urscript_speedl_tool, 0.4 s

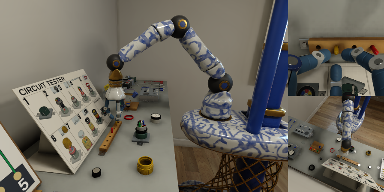R -124 327 725, -1 100 0, -59 0 -80, 19, tips 0 -17 147, 15 9 147, -15 9 147. Base. Camera 390, 1 29 96, 100 -3 0

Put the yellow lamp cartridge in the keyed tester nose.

speedl(in_tool([0.002, -0.001, 0.047, 0.00, 0.00, 0.00]), a=5)
rq_move(222)
set_thumb([0.000, 0.003, 0.000])
set_index([-0.004, -0.003, 0.000])
set_middle([0.002, -0.003, 0.000])
set_base([0.000, 0.000, 0.000])
